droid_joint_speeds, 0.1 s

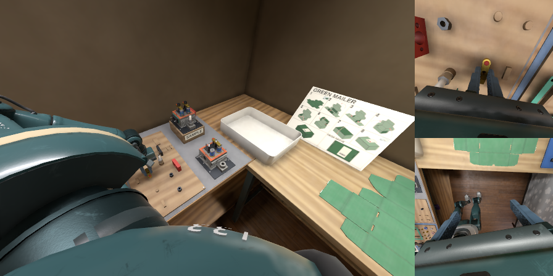R joints -13 131 40 98 -46 102 -147, 368 -310 493, 0 0 -100, 0 -100 0, 110. L joints 72 104 -114 112 -104 50 -93, 219 505 28, 0 0 -100, -97 26 0, 15. Torso joints 478. Base. Head 38 42. Camera 95 52 582, 58 46 -67, 62 -79 0

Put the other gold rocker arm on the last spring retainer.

[-0.01, 0.01, 0.00, -0.01, 0.00, 0.00, 0.00, 0.00, 0.11, -0.05, 0.29, 0.19, 0.04, 0.41, 1.33, 0.91, 0.000, 0.000, 0.000, 0.00, 0.00, 0.00]
